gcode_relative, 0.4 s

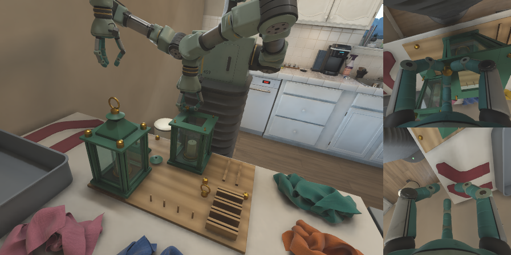R 370 -372 360, 0 0 -100, 55 -83 0, 34, tips 0 -25 146, 22 13 146, -22 13 146. L 307 -56 207, 0 0 -100, -29 96 0, 15, tips 0 16 132, 13 -7 132, -14 -9 132. Base. Camera 963 186 530, -83 -27 -50, -36 93 9

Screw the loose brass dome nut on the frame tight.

T1 G91 G1 X0.0 Y0.0 Z0.0 A0.0 B0.0 C0.0 S34.6
T2 G91 G1 X0.0 Y0.0 Z0.0 A0.0 B0.0 C-0.3 S0.3
